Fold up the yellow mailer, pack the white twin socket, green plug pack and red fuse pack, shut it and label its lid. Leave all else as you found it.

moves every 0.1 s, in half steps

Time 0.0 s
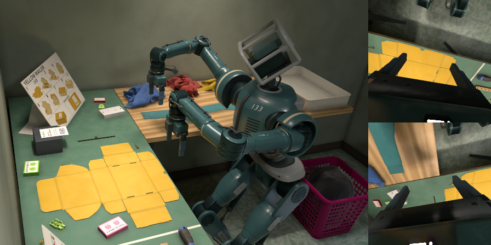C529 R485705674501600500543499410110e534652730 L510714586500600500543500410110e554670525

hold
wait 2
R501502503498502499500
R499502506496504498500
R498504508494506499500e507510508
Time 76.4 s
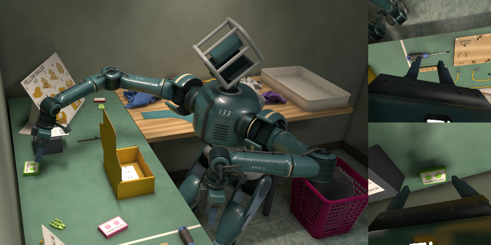C529 R372734582472596493529502404107e437670644 L540713484500600500505500400041e615660488

R463542470494508504500e497526448
R479524484
hold
hold
hold
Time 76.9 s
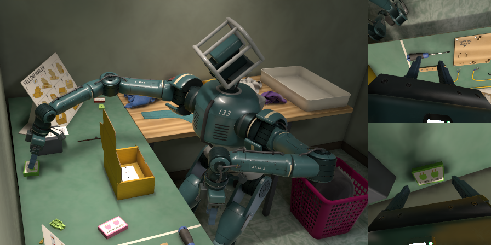C529 R368739579470595492526500403107e436674636 L540713484500600500505500400041e615660488

R494512493500488500500
R491524487500478500500
R492534488500480500500
R494536493500484500497
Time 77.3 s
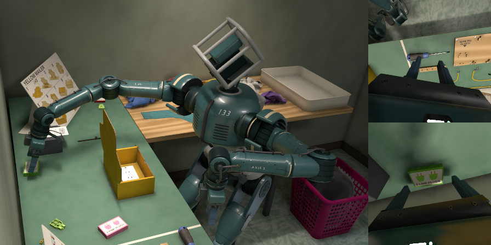C529 R367743577471595489537500407107e436677634 L540713484500600500505500400041e615660488

R497532497500492500496
R499526497
R500516500500500500497
hold
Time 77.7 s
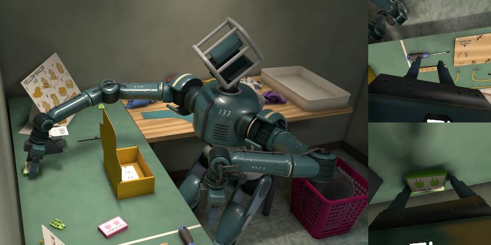C529 R366749576472595487541500409100e437680632 L540713484500600500505500400041e615660488

hold
R500500500500500500497
hold
R500500500500500500497
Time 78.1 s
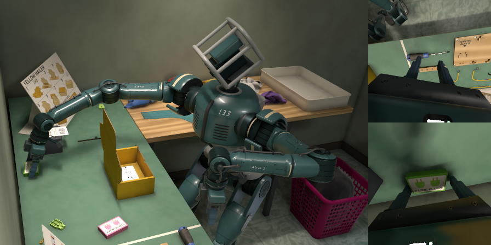C529 R366749576472595487541500409097e437680632 L540713484500600500505500400041e615660488

hold
R500500500500500500497
hold
R500500500500500500497
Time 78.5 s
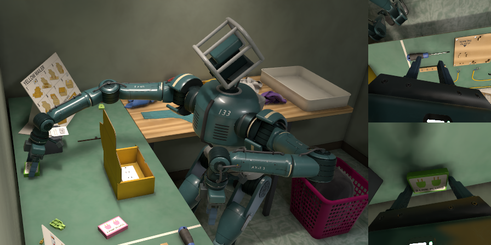C529 R366749576472595487541500409091e437680632 L540713484500600500505500400041e615660488

hold
R500500500500500500497
hold
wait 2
R509472504
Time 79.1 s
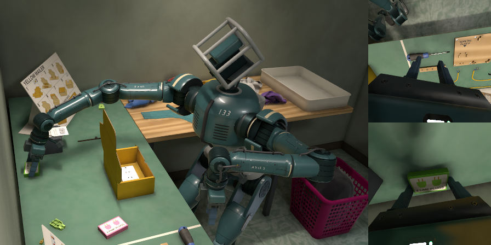C529 R366749576472595487541500409087e437680632 L540713484500600500505500400041e615660488

R519444511
R538426524502502501500
R556426537504502502500e505448581
R566432548504502500500e511452586
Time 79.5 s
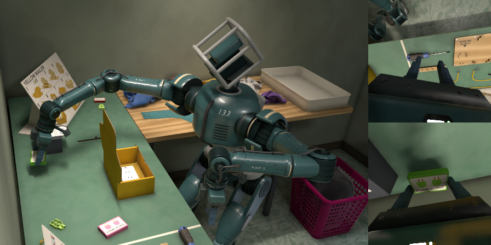C529 R374735581471595489540502408087e437671646 L539713484500600500505500400041e615660488

R568442558507504499500
R567454570511502494500
R564462582513502491500
R559466587513502491500
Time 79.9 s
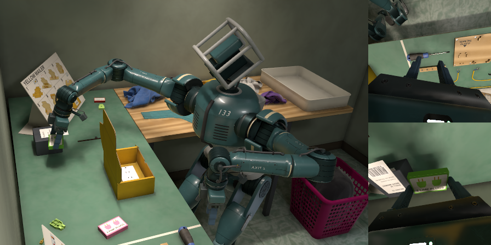C529 R389724596473596496538507408087e441667664 L540713484500600500505500400041e615660488

R561468587516502490500
R566472585516502490500
R570476583514502489500
R580486576515502487500
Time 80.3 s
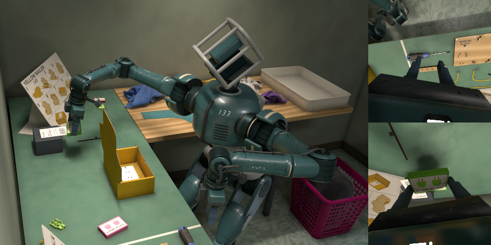C529 R403717615480598507538514409087e447670679 L540713484500600500505500400041e615660488

R589494569516502485500
R593498562514502484500
R594500554513504486500
R601504529508502488500
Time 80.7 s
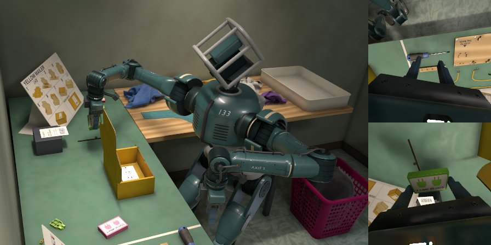C529 R423716629489598517538520410087e453677690 L540713484500600500505500400041e615660488

R603504496502502492500
R602506470498502495500
R595506451497500497500
R580508431491498500500e474464462
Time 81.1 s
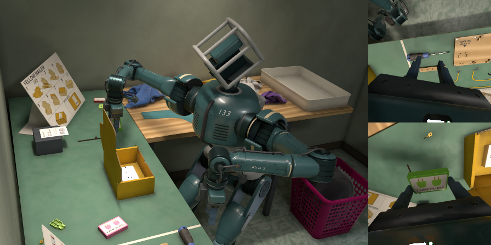C529 R444717624492598516538518409087e453676689 L540713484500600500505500400041e615660488

R561508414486498507500e465452447
R545510402482498511500e463448428
R536512393481498513500e461448416
R530510391481498513500e465450405
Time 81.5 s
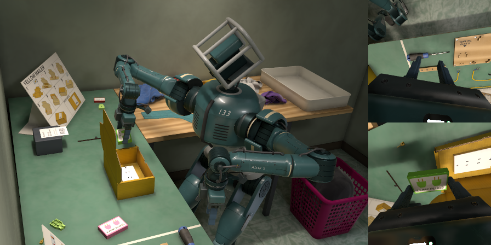C529 R455719604483599504538510408087e445665675 L540713484500600500505500400041e615660488

R531510389481498513500e470454392
R528510390482498511500e477462391
R524510399485498509500e487470395
R519508416488498508500
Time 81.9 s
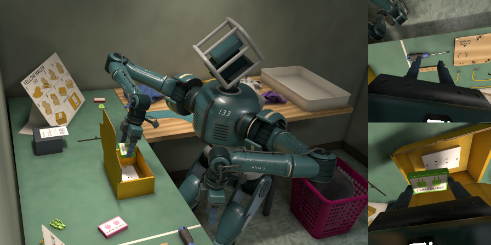C529 R461721584475597493538504408087e440656651 L540713484500600500505500400041e615660488

R514506436490498507500
R510504465
hold
hold
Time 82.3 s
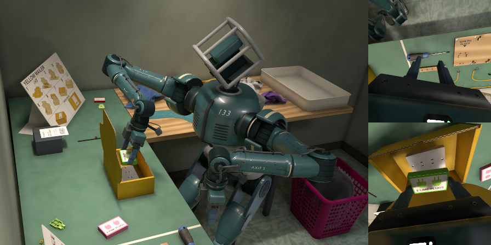C529 R463723573471595488539500408087e440655642 L540713484500600500505500400041e615660488

hold
R503532499
R504564500
R503576499
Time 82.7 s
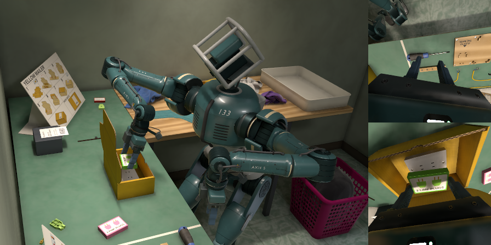C529 R464730573472595488539500408087e439658640 L540713484500600500505500400041e615660488

R501570498e494528480
R500554500e496520485
R500536500500500500511e499512488
R500516500e497510497
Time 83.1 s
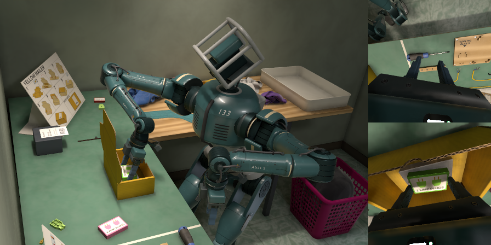C529 R464742573472595488539500408091e438663636 L540713484500600500505500400041e615660488

R500504500e501502498
Re499500502
hold
hold
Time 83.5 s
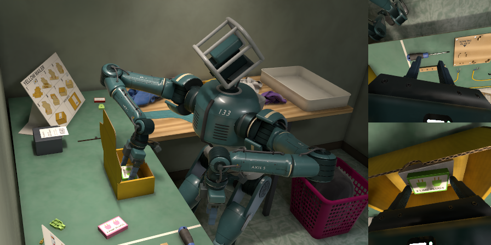C529 R464742573472595488539500408098e438664636 L539712484500600500505500400041e615660488

hold
hold
R502466501
R502434501500502500497
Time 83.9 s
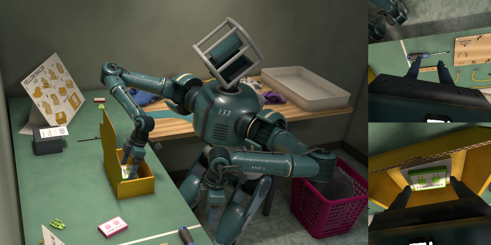C529 R464737573472595488539500408098e438663637 L539713484500600500505500400041e615660488

R501422507500508500500
R503424512500514500497e511462520
R504436515500518500500e510466516
R503454517500518500497e509474513
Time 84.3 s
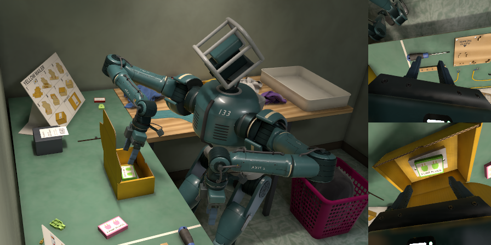C529 R465722576470595491529500404089e440655642 L540713484500600500505500400041e615660488

R501476512
R501494503500504500497
hold
R500502500500500500497
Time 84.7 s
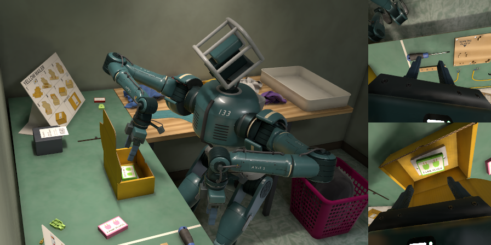C529 R465720576470595492525500403083e441653643 L540713484500600500505500400041e615660488

B499500499
B495499490
B487498475
B479497459
